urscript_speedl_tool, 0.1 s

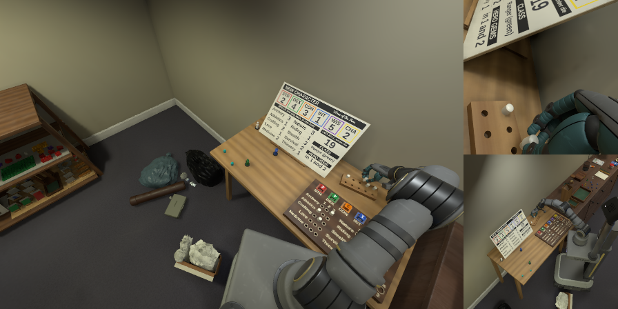R 586 662 374, 0 100 0, -5 0 100, 7, tips 13 30 105, 20 51 105, 5 49 105. Base. Camera 1483, 0 80 61, 100 0 0

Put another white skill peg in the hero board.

speedl(in_tool([0.154, -0.213, -0.029, 0.00, -0.01, -0.56]), a=5)
rq_move(255)
set_thumb([0.000, 0.000, 0.000])
set_index([0.000, 0.000, 0.000])
set_middle([0.000, 0.000, 0.000])
set_base([0.000, 0.000, 0.00])
